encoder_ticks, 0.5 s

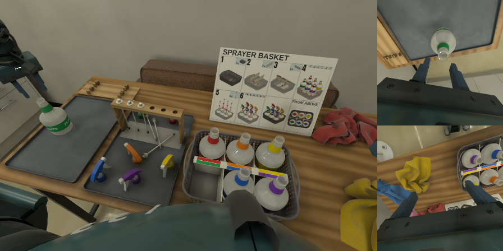R joints -18 123 23 120 -61 76 -142, 363 -315 1119, 0 0 -100, 0 100 0, 110. L joints 102 72 -113 54 -87 76 -133, 454 667 1001, 7 16 -99, -90 43 0, 46. Torso joints 451. Base. Head 15 48. Camera 105 20 1377, 65 17 -74, 26 -97 0
1845,3452,2310,3413,1352,2916,437,110,3206,2863,758,2659,1058,2908,531,46,451,0,0,2048,2218,2594

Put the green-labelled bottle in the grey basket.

1845,3452,2310,3413,1352,2916,436,110,3148,2868,754,2669,1073,2849,542,46,451,0,0,2048,2218,2594
